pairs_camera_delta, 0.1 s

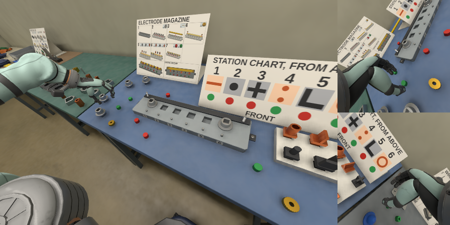R 514 34 200, 16 67 73, 29 -74 61, 42, tips 13 12 104, 18 66 105, 3 66 106. L -268 -59 513, 17 66 73, -79 53 -30, 43, tips 13 -11 104, 17 -67 106, 4 -67 106. Base. Head 30 32. Camera 387, -16 -67 -73

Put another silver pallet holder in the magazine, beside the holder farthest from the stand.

R: rotation rx=+0.0 ry=+0.0 rz=+0.0 thumb thumb_x=+0 thumb_y=+0 thumb_z=+0 index index_x=+0 index_y=+0 index_z=+0 middle middle_x=+0 middle_y=+0 middle_z=+0 | L: position x=-48 y=+15 z=+15 rotation rx=+0.0 ry=+2.0 rz=+2.9 thumb thumb_x=-1 thumb_y=+0 thumb_z=+0 index index_x=+0 index_y=+0 index_z=+0 middle middle_x=+0 middle_y=+0 middle_z=+0 | base forward=+0 left=+0 turn_left=+0.0
